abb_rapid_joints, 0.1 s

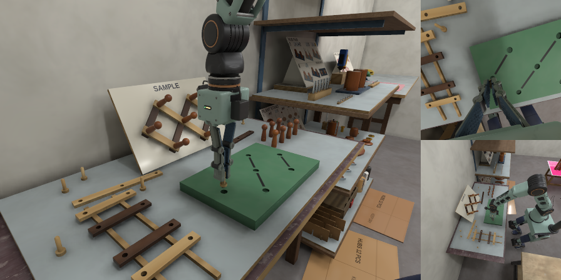R joints -13 31 -23 116 21 36 -12, 460 -46 813, 0 0 -100, -21 -98 0, 6. Torso joints 291. Base. Camera 242 387 1073, 46 -81 -36, -87 -50 0
MoveAbsJ [-13.4,31.4,-23.5,116.2,20.8,36.3,-11.7], vmax, fine, tool0;
g_MoveTo 6.5;
Set_torso [290.8];
Set_base [0.0,0.0,0.0];

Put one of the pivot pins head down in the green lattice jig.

MoveAbsJ [-12.5,32.9,-23.0,116.1,21.7,34.7,-12.9], vmax, fine, tool0;
g_MoveTo 0.0;
